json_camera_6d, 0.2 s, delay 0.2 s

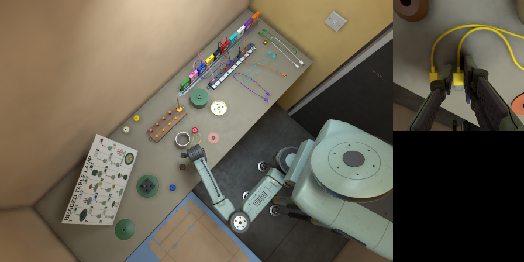R 10 161 1421, 6 23 97, 9 -97 22, 16. Base. Camera 1440, 1 -23 -97
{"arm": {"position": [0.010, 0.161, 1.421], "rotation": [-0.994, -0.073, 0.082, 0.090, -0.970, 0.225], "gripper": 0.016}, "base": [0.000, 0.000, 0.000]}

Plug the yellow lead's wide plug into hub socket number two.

{"arm": {"position": [0.010, 0.156, 1.395], "rotation": [-0.994, -0.099, 0.038, 0.106, -0.961, 0.255], "gripper": 0.000}, "base": [0.000, 0.000, 0.000]}
